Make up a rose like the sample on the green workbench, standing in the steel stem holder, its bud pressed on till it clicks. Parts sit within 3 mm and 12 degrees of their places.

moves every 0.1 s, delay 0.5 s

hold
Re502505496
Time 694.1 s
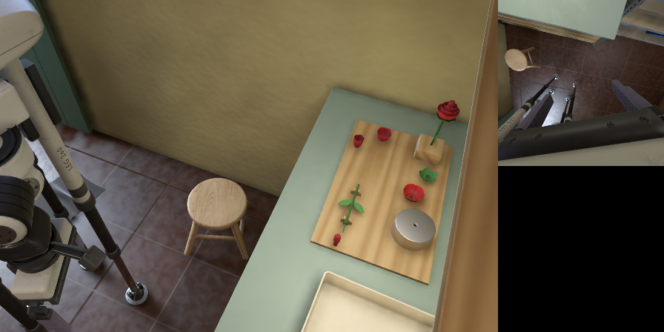C552 R427666312504600500502500400110e340635300

Re506512491
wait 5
B502500502
B507499511
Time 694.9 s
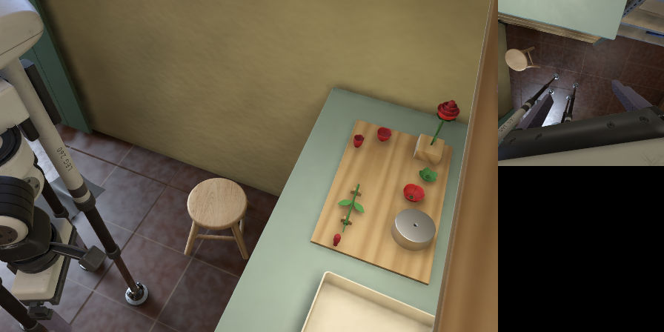C552 R427667312504600500502500400110e341638297

B515498524
B523497537
B531496548
B537496558
B541496565
B543495569
B545495571
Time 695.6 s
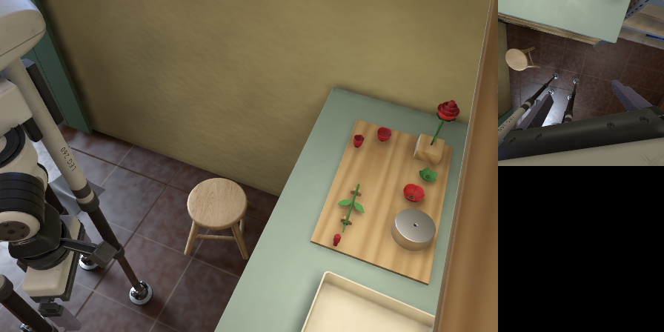C552 R432666313505600500505500400110e347638296

B545496571
B543496568
B539496563
B534496555
B528497545
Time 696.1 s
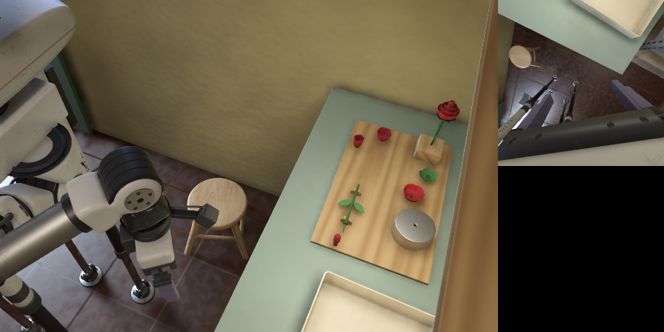C552 R467667326504600501527500404110e387638289

B521498533
B512498520
hold
hold
hold
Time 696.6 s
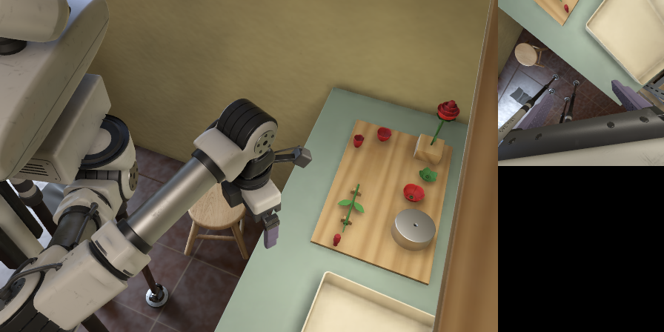C552 R501667348504600502550500413110e432638293

hold
hold
hold
R500500500500501500460
R503504502500504501460
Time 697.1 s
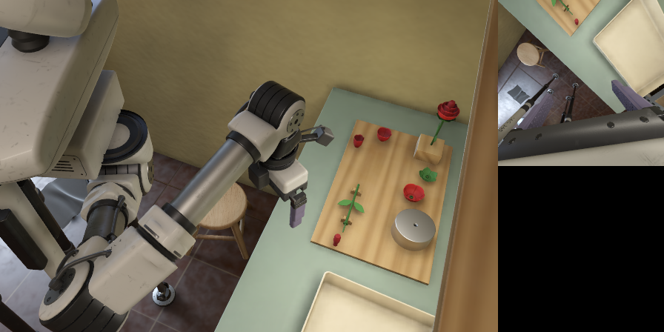C552 R508666355504600502556500417110e444638296

R506507504499508502460
R509511505499512503460
R511514507499516504460
R512515508499518505460
R512515508499518504460e519497506
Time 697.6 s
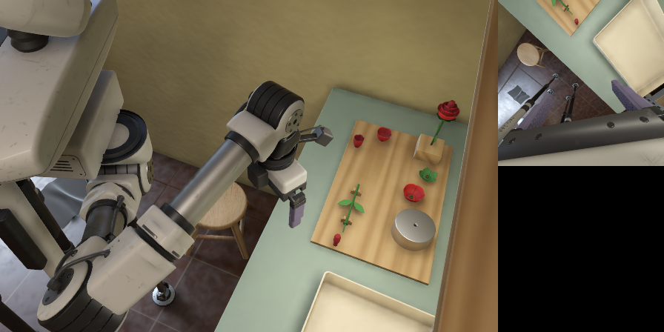C552 R508666355504600502555500417110e444638296

R513516508499518504460e524507502
R513517508499518504460
R513516509499518504500e520500506
R512515509499518504468e523509503
R512515508500518505500e522511503
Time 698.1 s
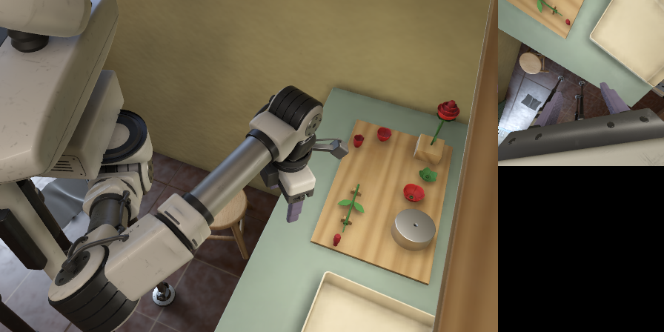C552 R513673358497600500533501406070e449632299

R512516508501518505500
R512515509502518504500
R512514509502518504500
R513515509502517504500e514507503
R513515509502518504500e517518500
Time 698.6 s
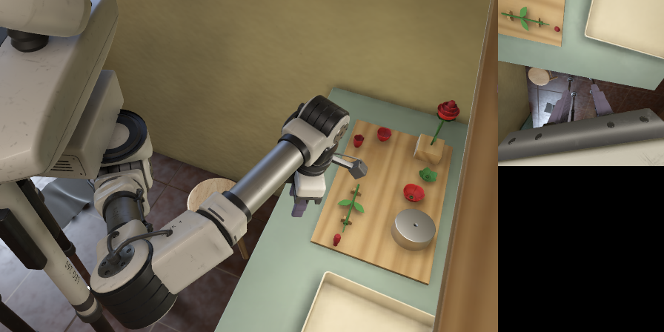C552 R520681363489599500499500400031e462635302

R513515510502518504500e516518500
R513516509502518504500e513511502
R513516509502518504500e511507503
R513515510502518504500
R513515510503518503500
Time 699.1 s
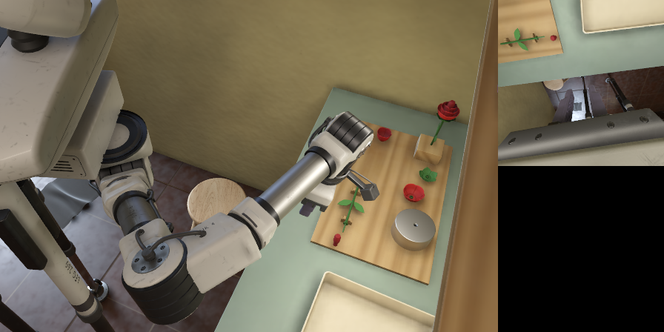C552 R527690367481598508465501406028e470637304

R514515510504518502500
R514515510504518502500
R514515510504518502500
R514515509505518502500
R514515509505518502500
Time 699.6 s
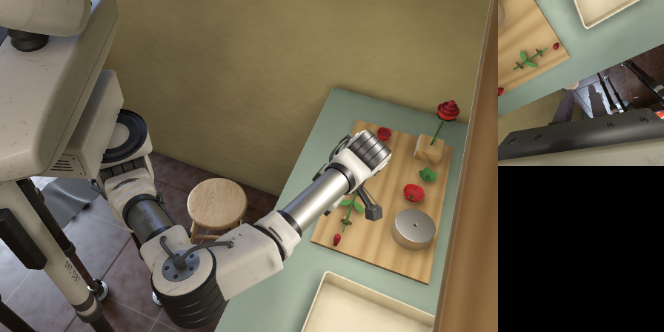C552 R534699373478596519435500424028e477644305

R514514510504518502500
R515514510504518502500
R515515509505518502500
R515515509505518501500
R516515509505518500500
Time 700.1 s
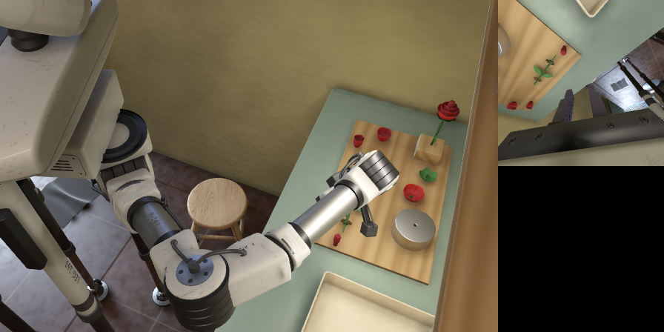C552 R542707378482593533413501450028e480648305

R516515509505518500500
R516515509505518499500
R516516509504518499500
R516515509505518499500
R516514508505518499500e502498502
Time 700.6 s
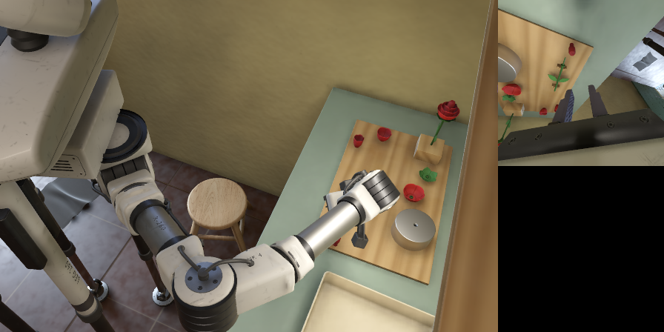C552 R550715383492589545402500483028e482653305

R514513507504516499500
R512511506503513499500
R509508505503510500500
R506506503502507500500
R503503501501504499500
